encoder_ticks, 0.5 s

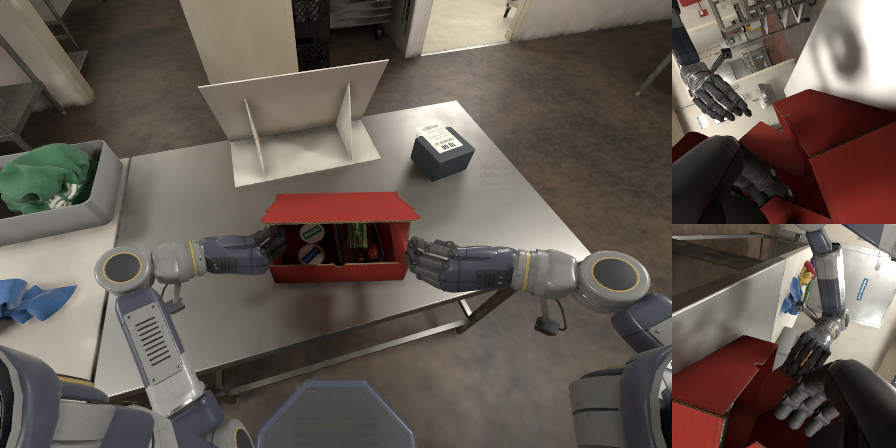R joints 106 67 -112 122 126 -47 -149, 365 -162 145, 79 42 -46, -45 89 4, 41, tips 15 19 124, 21 76 125, 4 76 126, -13 76 122, -27 78 109. L joints 85 -7 -57 116 70 -100 -147, 414 122 120, 85 -40 -36, 43 91 0, 0, tips 15 -38 124, 20 -53 125, 5 -52 124, -12 -52 120, -27 -52 109. Torso joints 514. Base. Head 0 55. Camera 103 -1 605, 57 0 -82, 0 -100 0
3250,2809,777,3431,3487,1512,358,41,15,19,124,21,76,125,4,76,126,-13,76,122,-27,78,109,3021,1970,1396,3364,2843,906,372,0,15,-38,124,20,-53,125,5,-52,124,-12,-52,120,-27,-52,109,514,0,0,2048,2049,2675

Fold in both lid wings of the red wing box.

3111,3015,978,3389,3623,1458,702,42,15,18,125,21,75,125,4,76,125,-13,76,122,-27,78,109,3021,1975,1393,3361,2847,906,375,0,21,-50,120,20,-44,121,5,-49,122,-12,-52,120,-27,-51,109,514,0,0,2048,2049,2674
